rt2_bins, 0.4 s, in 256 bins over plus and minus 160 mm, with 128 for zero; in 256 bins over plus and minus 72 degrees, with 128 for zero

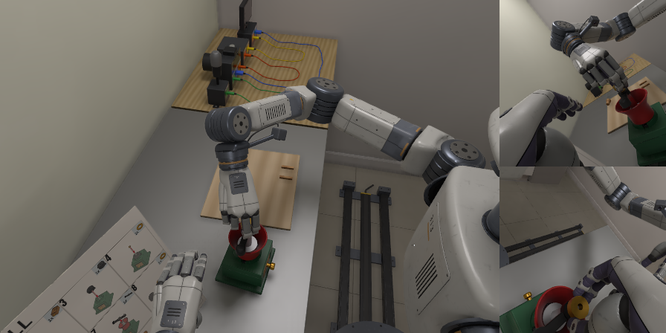R 488 -25 192, 0 -1 -100, -43 90 -1, 24, tips 14 26 125, 24 66 126, 6 65 126, -10 40 66, -22 39 59. L 539 150 203, 10 -57 -82, -15 80 -58, 96, tips 15 12 123, 21 -106 124, 4 -106 125, -13 -107 122, -28 -104 102. Base. Camera 375 408 835, 17 -67 -72, -97 -24 0

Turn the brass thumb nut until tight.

0 128 128 128 128 128 51 241 130 147 122 127 118 125 127 122 125 128 128 125 128 128 126 128 128 128 128 128 128 0 128 128 128 128 128 128 128 128 128 128 128 128 128 128 128 128 128 128
